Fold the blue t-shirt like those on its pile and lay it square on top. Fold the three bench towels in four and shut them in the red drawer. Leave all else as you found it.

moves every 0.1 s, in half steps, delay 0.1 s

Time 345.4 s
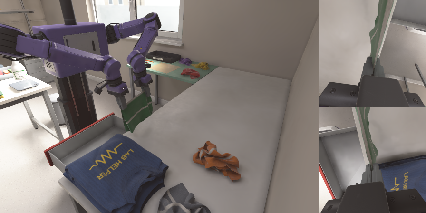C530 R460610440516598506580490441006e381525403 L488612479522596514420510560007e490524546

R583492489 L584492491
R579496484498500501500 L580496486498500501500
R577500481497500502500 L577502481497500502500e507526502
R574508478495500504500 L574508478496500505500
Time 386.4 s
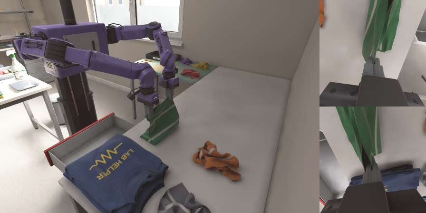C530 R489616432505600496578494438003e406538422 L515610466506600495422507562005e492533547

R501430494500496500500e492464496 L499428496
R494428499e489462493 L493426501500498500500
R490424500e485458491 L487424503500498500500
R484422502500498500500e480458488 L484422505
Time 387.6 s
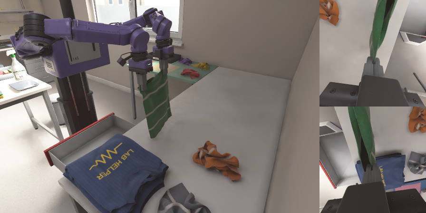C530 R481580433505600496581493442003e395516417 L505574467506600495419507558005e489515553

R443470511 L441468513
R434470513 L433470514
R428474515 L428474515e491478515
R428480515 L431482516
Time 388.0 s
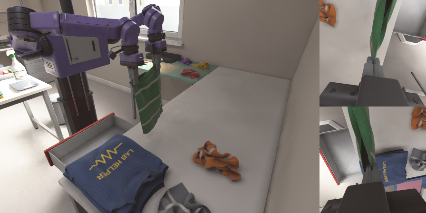C530 R470574435507600496581492442003e386511411 L494568470506600495419507558005e487511556

R434486513 L435488515
R447492510 L447492510
R461496508 L461496508
R476500506
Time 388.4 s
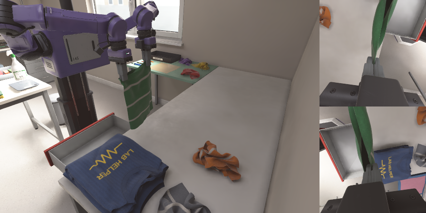C530 R459572437507600496581493442003e378508408 L483566472506600495419507558005e485508558

hold
L498500501
hold
hold
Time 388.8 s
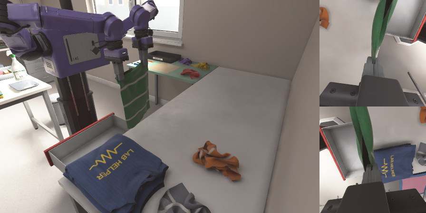C530 R457572437506600496581493442003e377508408 L482566472505600496419507558005e485507558

hold
hold
hold
hold
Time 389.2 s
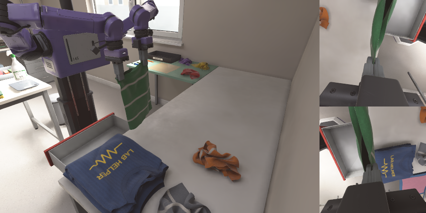C530 R457572437506600496581493442003e377508408 L482566472505600496419507558005e485507558

hold
hold
hold
hold
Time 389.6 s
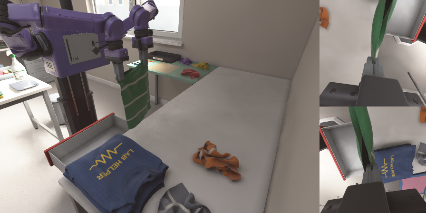C530 R457572437506600496581493442003e377508408 L482566472505600496419507558005e485507558

hold
hold
hold
hold
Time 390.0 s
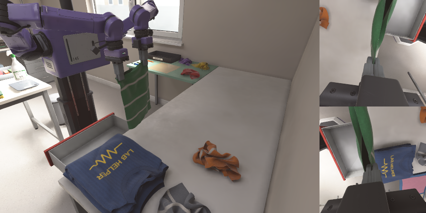C530 R457572437506600496581493442003e377508408 L482566472505600496419507558005e485507558

hold
hold
hold
hold
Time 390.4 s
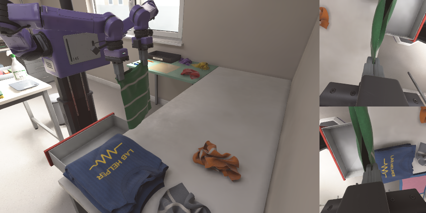C530 R457572437506600496581493442003e377508408 L482566472505600496419507558005e485507558

hold
hold
hold
hold
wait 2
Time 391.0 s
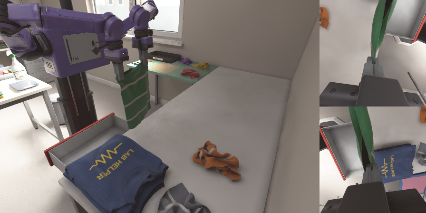C530 R457572437506600496581493442003e377508408 L482566472505600496419507558005e485507558

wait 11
R487500503 L488500501
R472502504501500502500e481504489 L474502505
R451506505e465504481 L453508508503498500500
R434510506502500503500e454504477 L437512511
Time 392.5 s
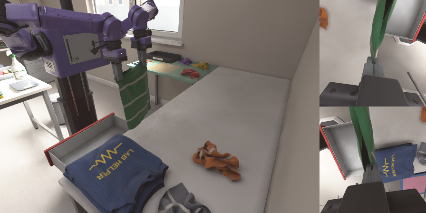C530 R454572438506600497581494442003e374508406 L478567473506600496419507558005e485507558

R421518506e444502477 L425520510502500503500
R420524504501500504500e444506477 L423526509
R432530500501500504500 L434532503501500504500
R447536493502500506500 L449536496502500503500
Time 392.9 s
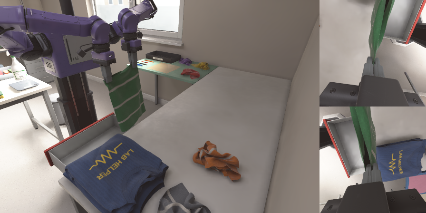C530 R440576439504600498581495442003e364509402 L465571474504600497419505558005e484505556

R462546484 L465544487504500505500e504516466
R473554478 L475554481
R479564476502500503500 L483564478502500503500
R483572478 L484572479
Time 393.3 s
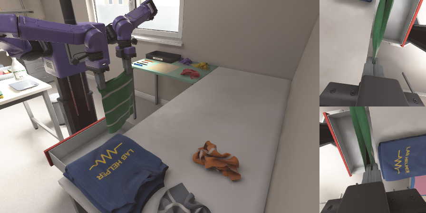C530 R434587435502600500581498441003e359514399 L459582471502600499419502558005e484508550

R484580479502500503500e497542482 L485580481501500502500e509536460
R485582481500498503500e499542483 L487582483500500503500
R488578484e502538486 L491578485500500503500
R490574487500500503500e503534488 L493572488500500503500
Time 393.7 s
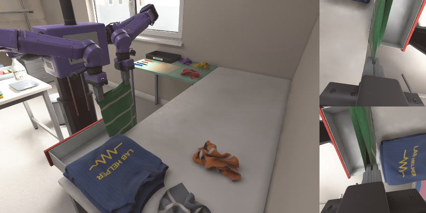C530 R432599432501600500581500442003e359521396 L457594468501600500419501558005e486514543

R494568489 L497566490
R499562488 L500562490
R502558486 L503558488
R503554488 L506556488
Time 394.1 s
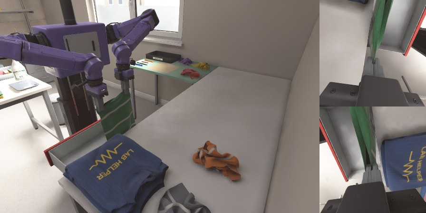C530 R431611430499600501581501442003e361526395 L456605466500600500419500558005e486520538

R504550489 L505550491e502532480
R501544494 L503544498e504528489
R492538503 L494538505e504524492
R486534511 L485534514
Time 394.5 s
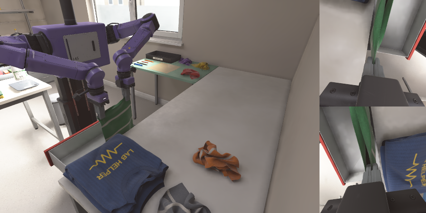C530 R431619429499600501581501442003e363530394 L456614465500600500419500558005e487524535

R476532518 L476532518
R470530520e495518496 L472530522
R469530522 L472530522
R469532522 L470532523501500502500
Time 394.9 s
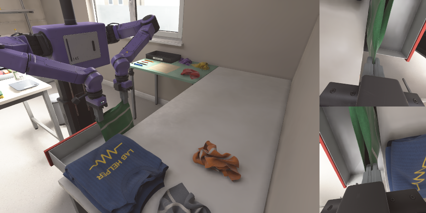C530 R426625433500600500581500442003e362532394 L451619468500600500419500558005e487526534

R469534522501500502500 L470534523
R467534523 L468534525502500503500
R466536524502500503500 L468536527e499520488
R464536525 L465534527e500520490
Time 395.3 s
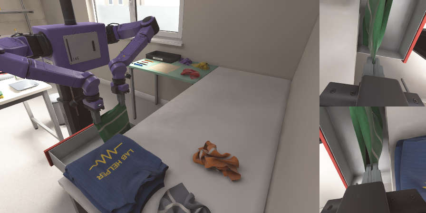C530 R421631437499600501581502442003e361535393 L446626473499600501419499558005e487528533

R464536525 L465536527501500502500
R464536525501498502500e499524498 L465536527
R464536525e499524498 L465536527501500502500
R464536525501500504500e500524497 L465534527501500502500
